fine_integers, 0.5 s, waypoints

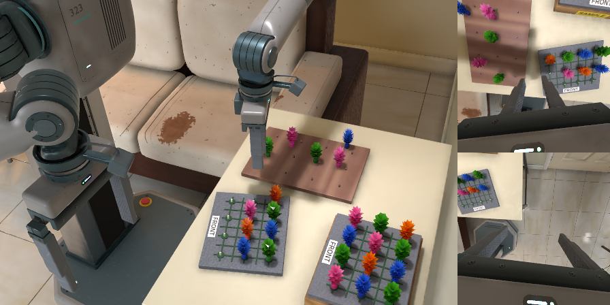R 488 -457 273, 0 0 -100, 0 -100 0, 128. L 529 -17 109, 1 -1 -100, 34 -94 1, 42. Base. Camera 923 -758 867, -40 63 -66, 87 48 -7
48837,-45675,27275,-31406,2,34,12800,52900,-1662,10921,30860,5355,76,4179,0,0,0

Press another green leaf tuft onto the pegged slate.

48846,-45720,27223,-31408,7,25,12800,49918,8444,9764,30925,5370,-32,4179,5,-24,-2
